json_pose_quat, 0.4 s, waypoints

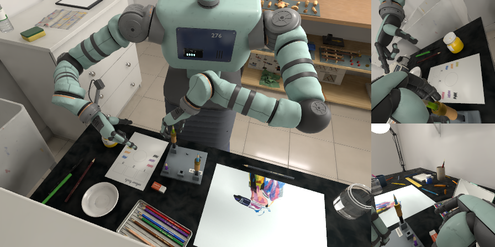R 415 -193 923, -30 71 -64, 92 39 0, 61, tips 13 -11 103, 13 89 104, 5 36 62. L 348 -78 867, -1 1 -100, -48 87 1, 25, tips 13 -20 104, 20 -58 105, 5 -58 105. Base. Camera 815 15 1457, -65 -8 -75, -12 99 0
{"right": {"position": [0.415, -0.193, 0.923], "rotation": [0.354, -0.501, -0.755, -0.233], "gripper": 0.061, "thumb": [0.013, -0.011, 0.103], "index": [0.013, 0.089, 0.104], "middle": [0.005, 0.036, 0.062]}, "left": {"position": [0.348, -0.078, 0.867], "rotation": [0.003, 0.250, -0.968, -0.004], "gripper": 0.025, "thumb": [0.013, -0.020, 0.104], "index": [0.020, -0.058, 0.105], "middle": [0.005, -0.058, 0.105]}, "base": [0.000, 0.000, 0.000]}

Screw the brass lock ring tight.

{"right": {"position": [0.415, -0.194, 0.923], "middle": [0.005, 0.037, 0.061]}, "left": {"position": [0.349, -0.079, 0.868], "rotation": [0.000, 0.606, -0.795, -0.002], "gripper": 0.026, "thumb": [0.012, -0.020, 0.104], "middle": [0.005, -0.059, 0.106]}}
